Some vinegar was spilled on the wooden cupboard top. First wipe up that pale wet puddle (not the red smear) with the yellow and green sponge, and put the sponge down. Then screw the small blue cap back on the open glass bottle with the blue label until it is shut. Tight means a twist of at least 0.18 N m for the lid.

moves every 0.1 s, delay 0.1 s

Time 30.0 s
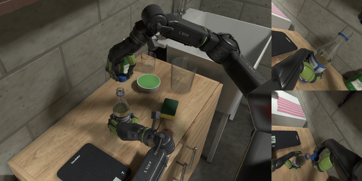C542 R490629408500600500401500485023t515526624i523564625m506565625r490543556l478542550e578615434 L489678412474525593596501527049t516481624i521418625m504416625r487414622l472413609e496679307

R499509497 Ll499503501
hold
hold
hold
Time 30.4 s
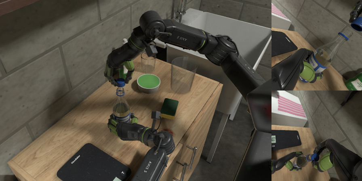C542 R489632408500600500401500485023t515526624i523564625m506565625r490543556l478542550e578616434 L489678412474526593596501527049t516481624i521418625m504416625r487414622l472414609e496679307

R500502496 Ll500502500
R499504493
R499505494
R499505495
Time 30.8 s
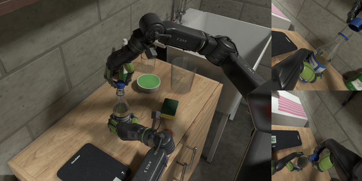C542 R489634407500600500401500485023t515526624i523564625m506565625r490543556l478542550e577617434 L489678412474526593596501527049t516481624i521418625m504416625r487414622l472414609e496679307

hold
R501500498
hold
hold
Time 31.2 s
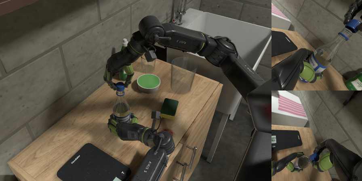C542 R489635406500600500401500485023t515526624i523564625m506565625r490543556l478542550e578618434 L489678412474526593596501527049t516481624i521418625m504416625r487414622l472414609e496679307

hold
R500501499
R500503499 Lt502466489l500503501
R501504499
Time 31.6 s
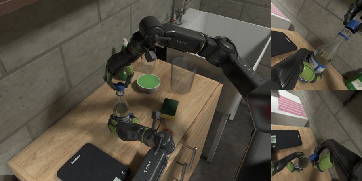C542 R489636406500600500401500485023t515526624i523564625m506565625r490543556l478542550e578618434 L489678412474526593596501527049t516481624i521418625m504416625r487414622l472414609e496679307

R501504499
R501504498
R500504498
R500504499
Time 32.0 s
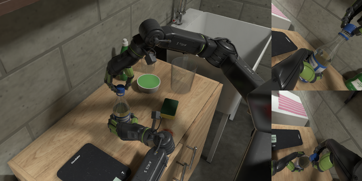C542 R489638406500600500401500485023t515526624i523564625m506565625r490543556l478542550e578619434 L489678412474526593596501527049t516481624i521418625m504416625r487414622l472414609e496679307

R500504499
R501503498 Ll500502500
R500499499t501525492i499490497m500486494 L500498498500500500500
R500499499t502526491i499489496m500485493
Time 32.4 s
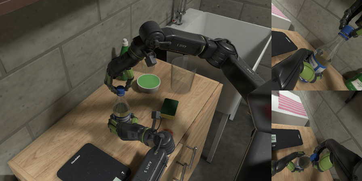C542 R489639406499600500401499485023t515526624i524564625m506565625r490543556l478542550e578620435 L489678412474526593596501527049t516481624i521418625m504416625r487414622l472414609e496679307

hold
Rm499485494
hold
hold
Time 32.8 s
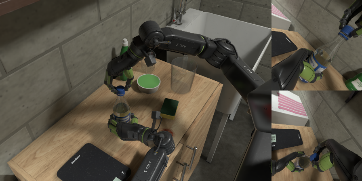C542 R489639406500600500401500485023t515526624i524563624m506565625r490543556l478542550e578620435 L489678412474526593596501527049t515481624i520418625m504416625r487414622l472414609e496679307

R501499499500502500500
R501499499500517500500
R501499498500535500500
R501500498500544500500t502528490i497489496m499484493
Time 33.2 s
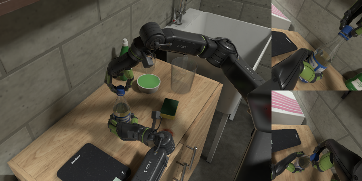C542 R489639406500600500401500511023t515526624i524564624m506565625r490543556l478542550e578617434 L489678412474526593596501527049t515482624i520418625m504416625r487414622l472414609e496679307

R500500498500546500500t502529489i497488496 L500498498
R500500498500547500500t503532487i497486495m499482491
R500499498500547500500m500482492
R500499498500546500500
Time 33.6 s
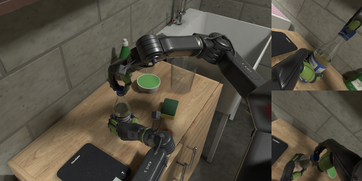C542 R489639406499600500431500572023t515527624i523564624m506565625r490543556l478542550e569611429 L489678412474526593596501527049t515482624i520418625m504416625r487414622l472414609e496679307

R500500498500546500500
R501500498500546499500
R501500497500546499500 L500498499
R500500497500546500500
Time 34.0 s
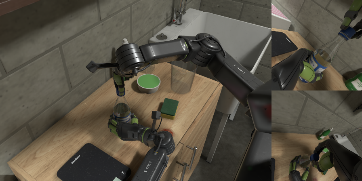C542 R489640406500600500493500600023t515527624i523564624m507565625r490543556l478542550e557604418 L489678412473526593596501527049t515482624i520418625m504416625r487414622l472414609e496679307

R501500498500546500500
R501499499500546500500
R500499499500546500500 Lr501505499l501503501
R500500499500546500500
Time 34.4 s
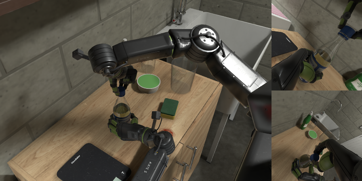C542 R489640406501600500558499581023t515527624i523564624m507565625r490543556l478542550e548590400 L489678412473526593596501527049t515482624i520418625m504416625r487414622l472414609e496679307

R500500493498543501500
R501499497500529502500 Lr501506500l501501500
R501499501501512501500
R502499502
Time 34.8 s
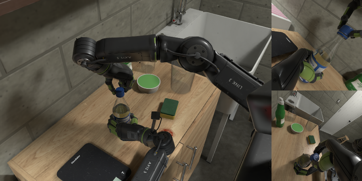C542 R489640406500600501588500548023t515526624i523564624m507565625r490543556l478542550e542589385 L489678412474525593596501527049t516481624i520418625m504416625r488414621l472414609e496679307

hold
Rt502528490i499488496m498484493e499498494
Rt501512497i499495499m499493498
R501498499500498500500t500499500i500501500m501500500
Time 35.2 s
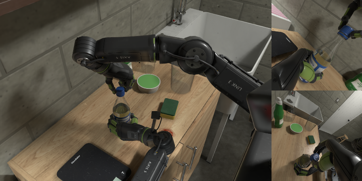C542 R489640406500600500588500548023t515526624i524564625m506565625r490543556l478542550e542588383 L489678412474526593596501527049t516481624i520418625m504416625r488414621l472414609e496679307

R501499499500496500500t500497500i499503500m501503500
R501499499500493500500t500496500i500505500m501505500
R501499500500479500500t499495500i500508500m500507500r500498504l500499503e512490513
R502499500500463499500i500508500r500499503e523486529
